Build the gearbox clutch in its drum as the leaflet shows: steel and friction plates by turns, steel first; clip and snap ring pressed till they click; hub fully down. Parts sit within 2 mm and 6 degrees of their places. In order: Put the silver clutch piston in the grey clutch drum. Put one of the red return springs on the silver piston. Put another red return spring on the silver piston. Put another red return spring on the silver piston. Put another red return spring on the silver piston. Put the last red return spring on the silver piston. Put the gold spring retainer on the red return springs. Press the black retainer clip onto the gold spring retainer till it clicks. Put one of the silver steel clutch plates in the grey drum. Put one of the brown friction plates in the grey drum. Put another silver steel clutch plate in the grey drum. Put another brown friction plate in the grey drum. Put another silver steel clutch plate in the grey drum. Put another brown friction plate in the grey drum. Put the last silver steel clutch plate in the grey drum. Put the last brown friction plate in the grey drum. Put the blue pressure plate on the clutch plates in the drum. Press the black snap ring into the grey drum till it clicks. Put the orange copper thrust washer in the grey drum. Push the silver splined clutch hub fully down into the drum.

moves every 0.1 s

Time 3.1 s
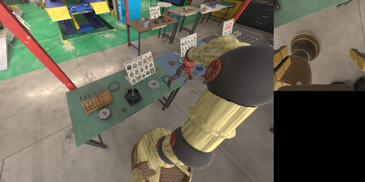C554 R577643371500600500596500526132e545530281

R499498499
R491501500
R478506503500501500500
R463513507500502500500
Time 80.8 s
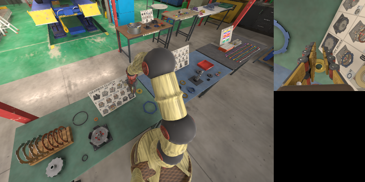C554 R486689387500600500410500545015e515550314

hold
hold
hold
hold
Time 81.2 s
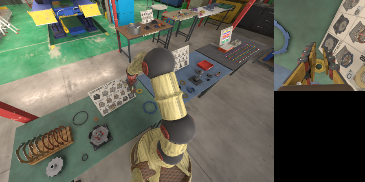C554 R486689388500600500410500545015e516550315

hold
hold
hold
hold
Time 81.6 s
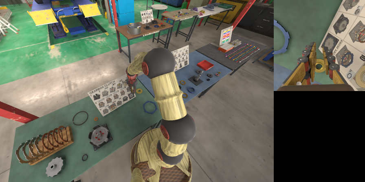C554 R486689388500600500410500545015e516550315

hold
R506491513500500500513
R512483528
R518479543500499500500
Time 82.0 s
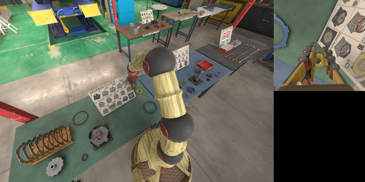C554 R489685396500600500410500544015e517550318

R521480552
R523480558500499500500
R523481558
R522483555501499500500
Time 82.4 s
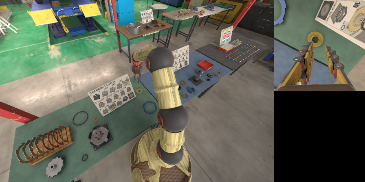C554 R498677420500600499410500543028e520557329

R521485551501499500500
R517489541501499500500
R512493529
R506497514
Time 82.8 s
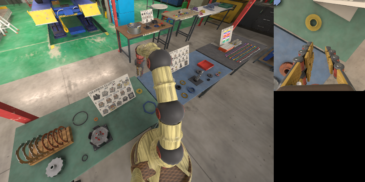C554 R504674436500600499409500542028e523565339

hold
R501498498
hold
hold
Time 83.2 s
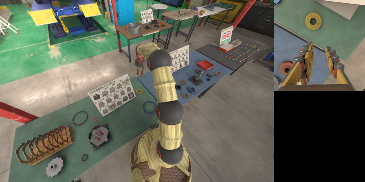C554 R504673436500600500409500542028e523565340

hold
R500499500
R499499500
hold
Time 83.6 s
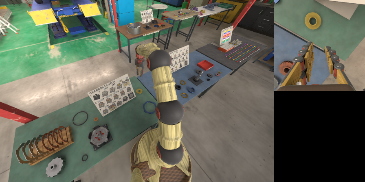C554 R504674436500600500409500542028e523566340

hold
hold
R491491506
R480482514
R469474520
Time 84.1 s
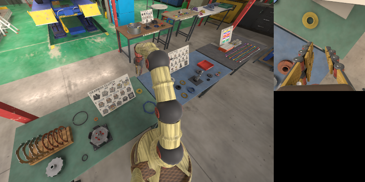C554 R499670440500600500409500542028e520568342

R464472522
R463470523
R465470523
R471474519
